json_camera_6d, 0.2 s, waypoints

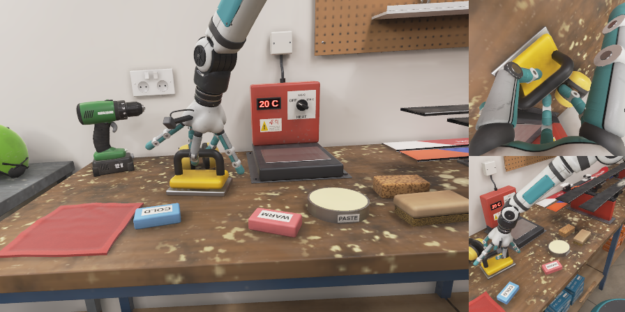R -91 -4 744, -21 79 57, 15 -55 82, 42, tips 0 -27 145, 112 -36 130, 18 25 146, -17 23 145, -112 -36 130. Camera 288, -6 -96 -28
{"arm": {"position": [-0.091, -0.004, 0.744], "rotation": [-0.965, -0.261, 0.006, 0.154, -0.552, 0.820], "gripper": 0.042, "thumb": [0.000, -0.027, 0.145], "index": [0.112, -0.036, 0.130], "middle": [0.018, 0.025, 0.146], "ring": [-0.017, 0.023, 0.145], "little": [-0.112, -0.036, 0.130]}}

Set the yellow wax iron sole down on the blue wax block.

{"arm": {"position": [-0.092, 0.000, 0.748], "rotation": [-0.965, -0.263, 0.005, 0.155, -0.553, 0.818], "gripper": 0.042, "thumb": [0.000, -0.028, 0.147], "index": [0.113, -0.036, 0.129], "middle": [0.018, 0.024, 0.147], "ring": [-0.017, 0.023, 0.147], "little": [-0.113, -0.036, 0.129]}}
